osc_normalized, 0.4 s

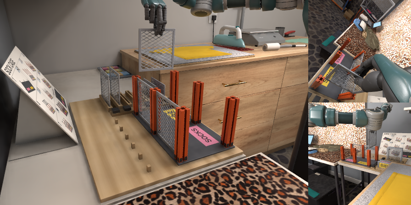R 560 -329 324, 6 6 -100, 16 99 7, 0, tips 16 42 124, 24 54 125, 7 55 125, -10 43 56, -22 42 51. Base. Camera 1011 380 401, -48 -79 -39, -85 52 -1

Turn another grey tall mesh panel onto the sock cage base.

[-0.008, -0.020, -0.058, 0.004, -0.006, 0.021, 1.00, 0.000, 0.000, 0.000, 0.000, 0.000, 0.000, 0.000, 0.000, 0.000, 0.000, 0.000, 0.000, 0.000, 0.000, 0.000, 0.000, 0.000, 0.000]
